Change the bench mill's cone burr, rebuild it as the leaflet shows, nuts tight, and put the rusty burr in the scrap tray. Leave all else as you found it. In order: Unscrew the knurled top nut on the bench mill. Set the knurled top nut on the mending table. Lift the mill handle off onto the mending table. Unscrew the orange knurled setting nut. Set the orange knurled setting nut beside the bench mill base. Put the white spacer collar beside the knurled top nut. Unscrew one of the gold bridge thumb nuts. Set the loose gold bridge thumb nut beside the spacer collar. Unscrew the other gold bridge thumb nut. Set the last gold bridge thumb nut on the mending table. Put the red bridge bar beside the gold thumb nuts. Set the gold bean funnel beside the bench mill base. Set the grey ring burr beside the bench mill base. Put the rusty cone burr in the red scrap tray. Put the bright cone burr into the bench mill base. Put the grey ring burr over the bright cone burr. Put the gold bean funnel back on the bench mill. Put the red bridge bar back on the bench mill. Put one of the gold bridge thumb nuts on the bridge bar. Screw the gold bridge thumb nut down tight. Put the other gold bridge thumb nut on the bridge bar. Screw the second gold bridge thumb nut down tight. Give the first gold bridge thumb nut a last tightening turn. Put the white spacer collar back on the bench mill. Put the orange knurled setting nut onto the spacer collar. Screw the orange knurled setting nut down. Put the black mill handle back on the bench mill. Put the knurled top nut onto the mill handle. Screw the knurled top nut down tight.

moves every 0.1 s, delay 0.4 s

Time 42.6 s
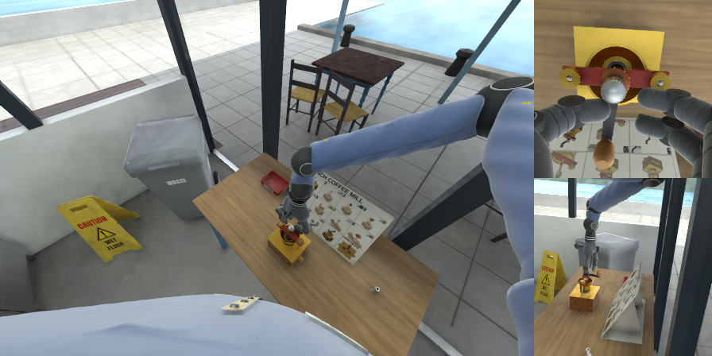C551 R527689340500600500431500572025t500476659i515524660m485524660e623555340

R514499501
R525499503
R524499514
R512499526e512493494
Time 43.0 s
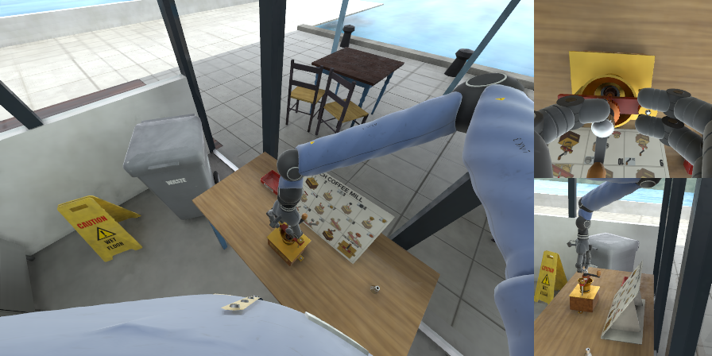C551 R516688339500600500431500572027t500475659i515524660m485524660e613556346

R501499526t500504499
R502499507t500504498
R508500482
R498498468
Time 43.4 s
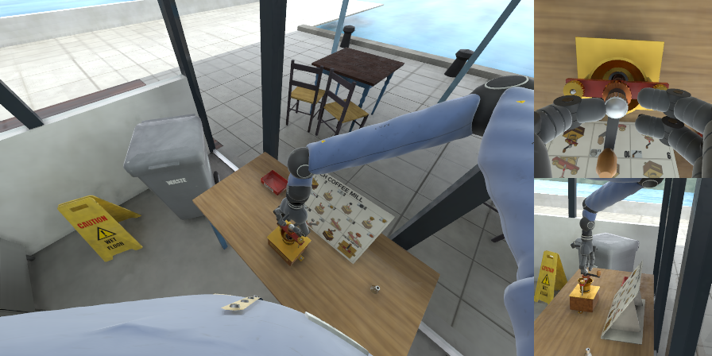C551 R525688342500600500431500572029t500472660i515524660m485524660e620556343

R481498469t500499500e483505508
R469499488t500499501
R471499509
R492499510
